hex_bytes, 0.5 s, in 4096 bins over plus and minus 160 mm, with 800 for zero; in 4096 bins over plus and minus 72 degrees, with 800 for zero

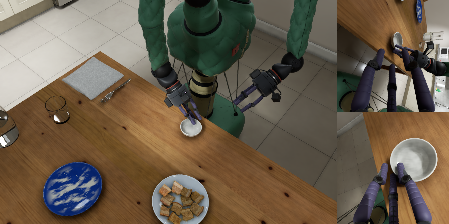R 112 972 753, 56 67 -49, -60 -8 -80, 23. L 268 878 752, -76 52 -38, -40 -84 -36, 40. Camera 1000, 0 78 63, 100 0 0

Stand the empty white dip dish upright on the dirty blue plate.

805813800800800800EF18008008008008008009AF
